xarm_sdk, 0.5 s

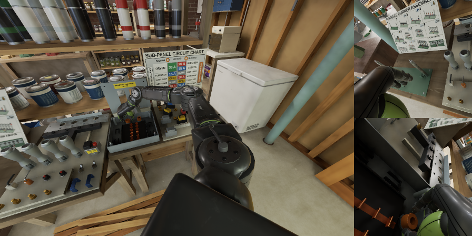R 605 -415 866, 16 -14 -98, 73 68 2, 13, tips 15 28 124, 16 67 126, 7 45 62, -10 43 56, -22 42 51. L 574 138 1145, 0 0 -100, -100 0 0, 96, tips 15 12 123, 21 -106 124, 4 -106 125, -13 -107 122, -28 -104 102. Base. Head -61 40. Camera 64 -76 1355, 37 -67 -64, -88 -48 0
right.set_servo_cartesian([605.0, -415.2, 866.2, 178.6, 12.1, 132.9])
right.set_gripper_position(118)
right.move_thumb(15.4, 27.8, 123.7)
right.move_index(15.8, 66.9, 125.8)
right.move_middle(6.6, 45.3, 62.4)
right.move_ring(-10.0, 43.2, 55.8)
right.move_little(-21.8, 41.8, 50.6)
left.set_servo_cartesian([574.2, 137.8, 1145.4, 179.8, 0.0, -89.9])
left.set_gripper_position(850)
left.move_thumb(15.0, 12.0, 123.1)
left.move_index(21.1, -105.6, 124.2)
left.move_middle(4.0, -106.2, 125.3)
left.move_ring(-12.6, -106.9, 121.5)
left.move_little(-28.2, -104.4, 102.2)
base.move(0.0, 0.0, 0.0)
head.move(-61.1, 39.9)

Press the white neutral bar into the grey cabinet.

right.set_servo_cartesian([603.9, -415.3, 866.3, 178.8, 12.0, 132.9])
right.set_gripper_position(153)
right.move_thumb(15.6, 23.9, 124.7)
right.move_index(15.8, 69.0, 125.4)
right.move_middle(6.6, 43.3, 69.4)
right.move_ring(-9.9, 42.2, 59.8)
right.move_little(-21.8, 40.8, 53.6)
left.set_servo_cartesian([574.1, 137.6, 1145.7, 179.9, 0.0, -89.9])
base.move(-0.1, -0.1, 0.0)
